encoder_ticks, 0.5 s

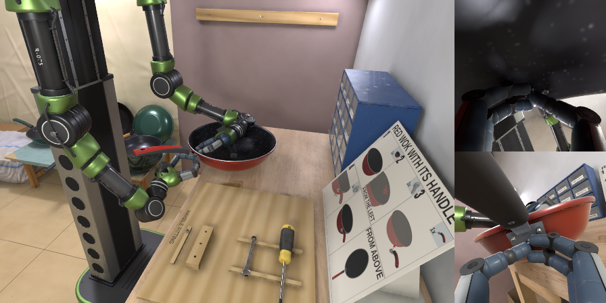R joints -17 -9 50 115 -101 -52, 315 34 928, 57 75 34, 82 -52 -24, 0, tips 0 -8 130, 12 8 131, -12 2 128. L joints 4 -2 75 -92 102 -50, 316 38 943, -64 -69 -32, 55 -71 44, 0, tips 0 8 129, 12 -8 131, -12 -2 129. Torso joints 753. Base. Camera 699 -742 1439, -29 82 -49, 94 34 2
1851,1944,2615,3355,895,1461,0,0,-8,130,12,8,131,-12,2,128,2090,2025,2905,1005,3208,1482,0,0,8,129,12,-8,131,-12,-2,129,753,0,0,2048

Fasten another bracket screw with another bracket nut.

1850,1943,2616,3356,896,1461,0,0,-1,125,12,-2,124,-12,1,127,2076,2064,2836,1054,3307,1320,0,0,4,127,12,-3,128,-12,-3,129,753,0,0,2048
